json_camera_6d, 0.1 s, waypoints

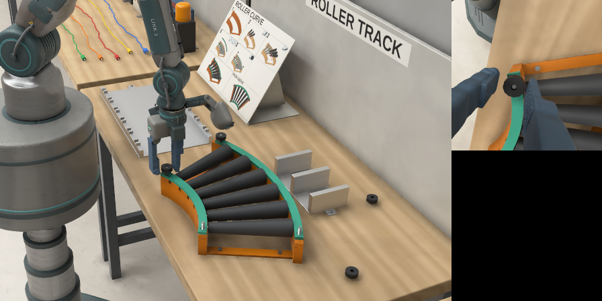R -135 39 1648, -3 85 52, 90 -21 39, 41. Base. Camera 1838, 3 -85 -52
{"arm": {"position": [-0.135, 0.039, 1.648], "rotation": [-0.438, -0.480, 0.760, 0.899, -0.208, 0.386], "gripper": 0.041}, "base": [0.000, 0.000, 0.000]}

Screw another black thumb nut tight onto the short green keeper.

{"arm": {"position": [-0.145, 0.034, 1.656], "rotation": [-0.928, -0.221, 0.299, 0.371, -0.482, 0.794], "gripper": 0.041}, "base": [0.000, 0.000, -0.001]}
